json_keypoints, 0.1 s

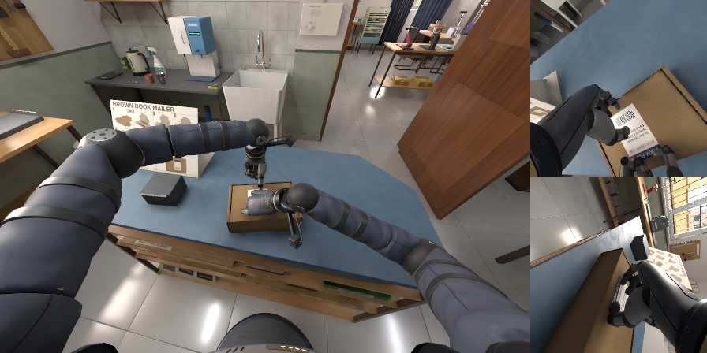R 465 18 74, 48 2 -88, -2 100 1, 22, tips 16 21 106, 17 72 108, 6 43 74, -10 40 66, -22 39 59. L 553 18 107, -47 0 -88, -88 -9 46, 24, tips 15 -21 124, 15 -76 126, 7 -43 74, -10 -40 66, -21 -39 60. Base. Head 0 46. Camera 130 0 589, 70 0 -72, 0 -100 0
{"right": {"points": [408.2, 15.5, 179.9, 465.8, -3.1, 74.2, 465.0, 38.9, 74.7], "thumb": [16.4, 20.8, 106.2], "index": [16.6, 72.2, 107.6], "middle": [6.1, 43.3, 74.3], "ring": [-9.7, 40.4, 65.8], "little": [-21.5, 39.2, 59.5]}, "left": {"points": [609.2, 18.4, 212.8, 533.9, 16.3, 116.8, 572.5, 20.2, 96.5], "thumb": [15.3, -21.0, 123.9], "index": [14.9, -76.4, 125.5], "middle": [6.6, -43.3, 73.7], "ring": [-9.9, -39.9, 65.8], "little": [-21.3, -38.8, 59.7]}, "base": [0.0, 0.0, 0.000], "head": [-0.001, 0.800]}

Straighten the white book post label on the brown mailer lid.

{"right": {"points": [408.1, 15.1, 176.0, 465.3, -4.7, 70.2, 464.4, 38.3, 70.4], "thumb": [16.6, 20.9, 106.4], "index": [16.6, 73.7, 108.7], "middle": [6.2, 43.4, 74.7], "ring": [-9.8, 40.6, 65.8], "little": [-21.3, 39.2, 59.5]}, "left": {"points": [609.5, 19.9, 216.2, 539.2, 18.2, 116.7, 577.2, 19.4, 98.7], "thumb": [15.4, -21.1, 124.0], "index": [15.2, -72.7, 125.3], "middle": [6.6, -43.4, 73.6], "ring": [-9.9, -40.7, 65.1], "little": [-21.6, -38.7, 59.7]}, "base": [-0.1, 0.0, 0.000]}
